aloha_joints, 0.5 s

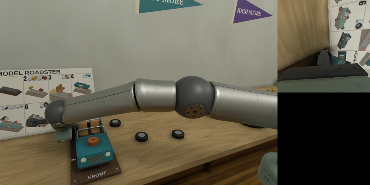R joints -8 75 -24 36 -24 51 -11, 851 -125 894, 37 -63 -68, 34 -59 73, 0. Torso joints 516. Base. Camera 504 402 1250, 10 -95 -31, -99 -11 3
[-0.147, 1.314, -0.422, 0.632, -0.426, 0.886, -0.191, 0.00, 0.516, 0.000, 0.000, 0.000]

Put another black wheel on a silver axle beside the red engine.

[-0.243, 1.174, -0.441, 0.796, -0.441, 0.906, -0.159, 0.00, 0.516, 0.000, 0.000, 0.000]
